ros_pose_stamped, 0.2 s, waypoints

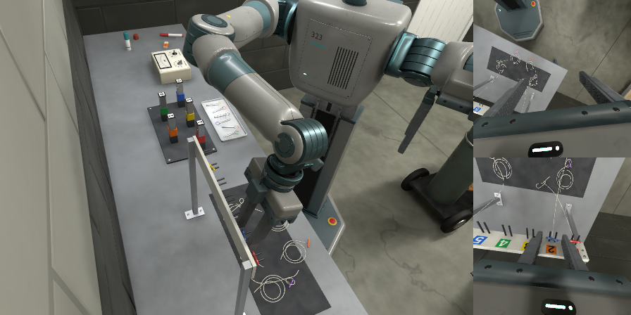R 712 73 308, 24 -17 -96, 57 82 0, 46. L 472 340 494, 0 0 -100, 0 100 0, 128. Camera 1043 224 921, -60 -34 -72, -54 84 5
right_pose: {position: {x: 0.7120, y: 0.0733, z: 0.3084}, orientation: {x: 0.296, y: 0.943, z: -0.045, w: 0.142}}
right_gripper: {position: 0.0459}
left_pose: {position: {x: 0.4724, y: 0.3402, z: 0.4936}, orientation: {x: 0.000, y: -1.000, z: 0.001, w: 0.001}}
left_gripper: {position: 0.1280}

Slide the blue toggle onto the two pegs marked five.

right_pose: {position: {x: 0.7121, y: 0.0727, z: 0.3074}, orientation: {x: 0.296, y: 0.943, z: -0.045, w: 0.143}}
right_gripper: {position: 0.0379}
left_pose: {position: {x: 0.4720, y: 0.3404, z: 0.4937}, orientation: {x: 0.000, y: -1.000, z: 0.001, w: 0.001}}
